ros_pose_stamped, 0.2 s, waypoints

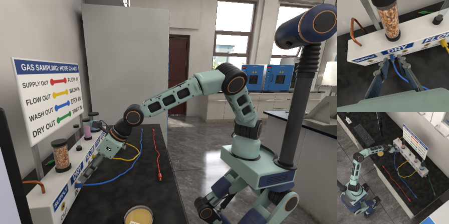R 767 60 93, 63 -10 -77, -15 -99 1, 32. Base. Camera 619 618 456, -26 -93 -25, -96 26 2
pose: {position: {x: 0.7673, y: 0.0596, z: 0.0928}, orientation: {x: 0.939, y: -0.071, z: 0.336, w: 0.029}}
gripper: {position: 0.0316}
base: {forward: 0.0000, left: 0.0000, turn_left: 0.000}

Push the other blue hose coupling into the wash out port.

pose: {position: {x: 0.7271, y: -0.0123, z: 0.1228}, orientation: {x: 0.929, y: -0.154, z: 0.331, w: 0.058}}
base: {forward: -0.0003, left: -0.0002, turn_left: 0.000}
